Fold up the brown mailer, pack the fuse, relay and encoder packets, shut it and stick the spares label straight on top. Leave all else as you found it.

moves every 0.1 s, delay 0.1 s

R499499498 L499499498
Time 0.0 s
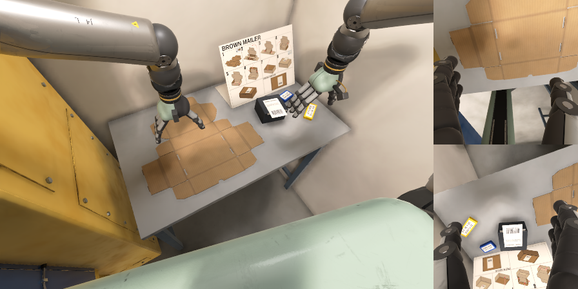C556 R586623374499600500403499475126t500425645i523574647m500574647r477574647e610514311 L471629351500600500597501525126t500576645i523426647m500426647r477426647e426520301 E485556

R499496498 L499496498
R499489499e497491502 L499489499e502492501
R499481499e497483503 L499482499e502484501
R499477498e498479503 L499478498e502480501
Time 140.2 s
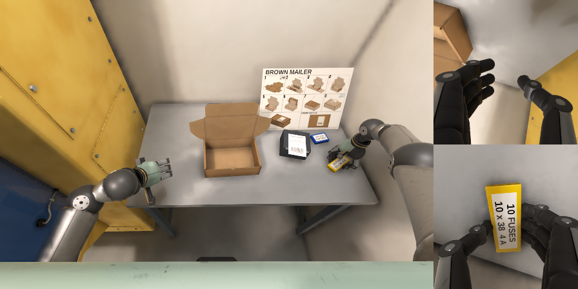C554 R641692366500600501443499582037t500473644i523528646m500528646r477528647e608588300 L450657335511578561403521490033t500527645i523476646m500476646r477475647e407628224 E500554

Ri500493499
hold
hold
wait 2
R498494497e502505495
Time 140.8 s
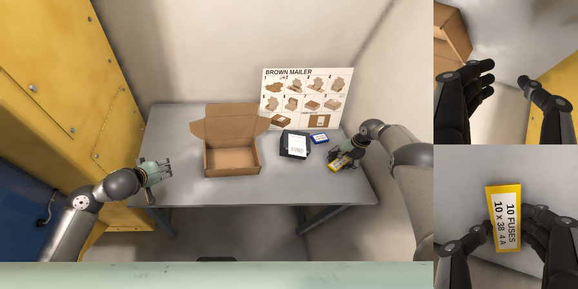C554 R641693366500600501443499582037t500473645i523528646m500527646r477527646e608588300 L450657335511578561403521490033t500527645i523476646m500476646r477475647e407628224 E500554

R498485497e505509490
R499474499e508505490
R498465500500498499500e508501493
R493461509499490493500
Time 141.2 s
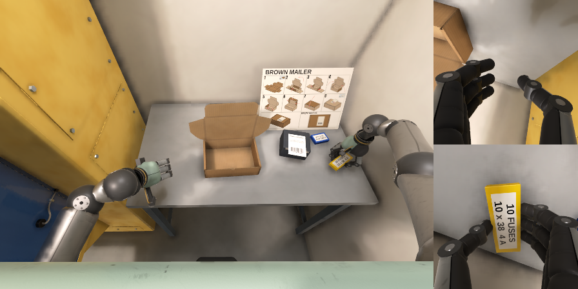C554 R640685366500600501443500582037t500473645i523527646m500527646r477527646e610591296 L450658335511578561403521490033t500527645i523476646m500476646r477475647e406628223 E500554

R488459520498483486500
R479461528498479480500
R473461532498477477500
R464463530499477475500
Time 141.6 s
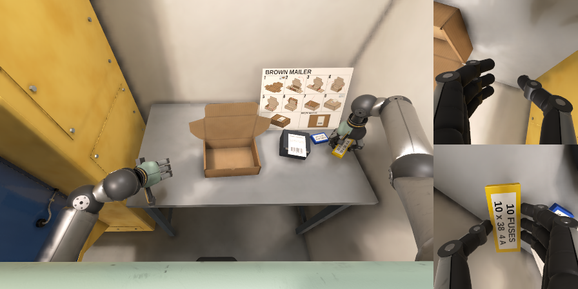C554 R635668375524597502425518564037t500473645i523527646m500527646r477527646e608593296 L450658335511578561403521490033t500527645i523476646m500476646r477475647e406628223 E500554

R458466524500479474500
R447473515501481474500
R440479508503482476500
R433488499505484483500
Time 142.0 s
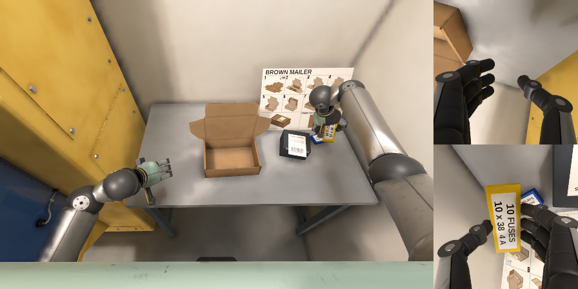C554 R616655385557580516422548540037t500473645i523527646m500527646r477527646e601597298 L450658335511578561403521490033t500527645i523476646m500476646r477475647e406628223 E500554

R431494492507486490500e484528484
R431499484509487498500e488529478
R432503478509489505500e489527477
R434506475507491510500e485525478
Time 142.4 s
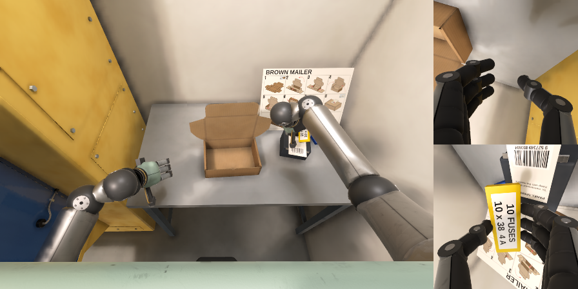C554 R586653381560570538420552530037t500473645i523527646m500527646r477527646e594610291 L450658335511578561403521490033t500527645i523476646m500476646r477475647e407628223 E500554

R435509474504493513500e480525479 Le505502501
R435510476501494515500e472523481
R436510480498494515500e465520485
R433509485495493515500
